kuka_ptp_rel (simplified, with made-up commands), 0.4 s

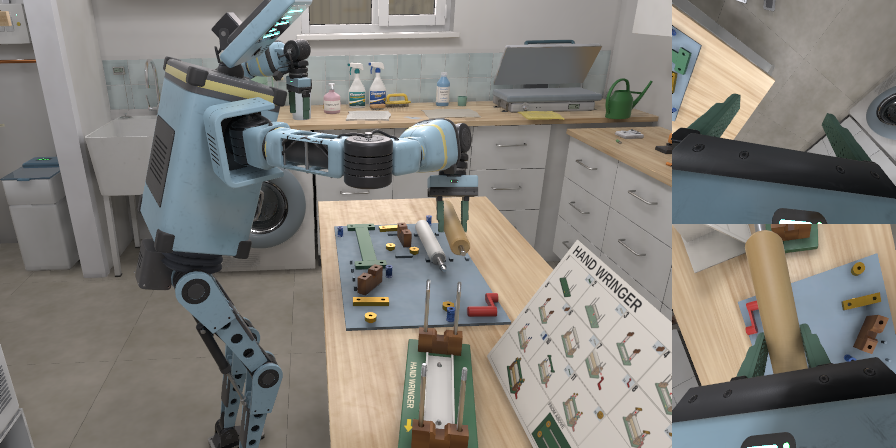R joints 113 71 -97 97 -103 107 143, 423 -525 197, -19 -35 -92, -88 48 0, 42. L joints 122 63 -79 117 -73 108 -122, 388 304 335, 0 0 -100, 0 100 0, 110. Torso joints 472. Base. Camera -334 -1443 689, 41 83 -38, 89 -45 -1

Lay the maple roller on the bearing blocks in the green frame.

R: PTP_REL {A1 1.84, A2 14.18, A3 2.96, A4 2.29, A5 -3.51, A6 2.46, A7 -11.05}
R: GRIP(32.3)
